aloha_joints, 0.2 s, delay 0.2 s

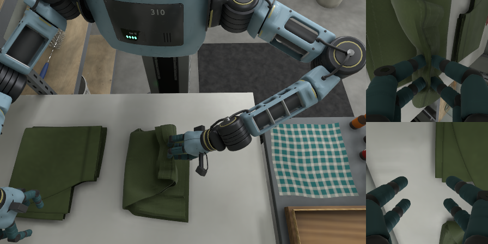R joints 67 31 -47 71 -125 100 24, 618 -253 151, 19 0 -98, -98 -2 -19, 50, tips 18 -33 131, 19 33 131, -19 33 131, -19 -33 131. L joints 78 69 -98 124 -72 39 -46, 389 93 97, 5 -71 -70, 6 -70 71, 0, tips 18 10 129, 19 -6 129, -19 -8 129, -19 10 131. Torso joints 671. Base. Camera 598 148 790, -41 -5 -91, -10 99 0
[1.366, 1.203, -1.713, 2.164, -1.264, 0.689, -0.811, 0.00, 0.018, 0.010, 0.129, 0.019, -0.006, 0.129, -0.019, -0.008, 0.129, -0.019, 0.010, 0.131, 1.161, 0.543, -0.813, 1.232, -2.188, 1.745, 0.419, 0.45, 0.018, -0.033, 0.131, 0.019, 0.033, 0.131, -0.019, 0.033, 0.131, -0.019, -0.033, 0.131, 0.671, 0.000, 0.000, 0.000]

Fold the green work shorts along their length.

[1.258, 1.251, -1.699, 2.112, -1.120, 0.638, -1.055, 0.00, 0.018, -0.014, 0.115, 0.019, 0.030, 0.101, -0.019, 0.028, 0.101, -0.019, -0.029, 0.100, 1.161, 0.543, -0.813, 1.232, -2.189, 1.745, 0.419, 0.45, 0.018, -0.033, 0.131, 0.019, 0.032, 0.130, -0.019, 0.033, 0.131, -0.019, -0.034, 0.131, 0.671, 0.000, 0.000, 0.000]
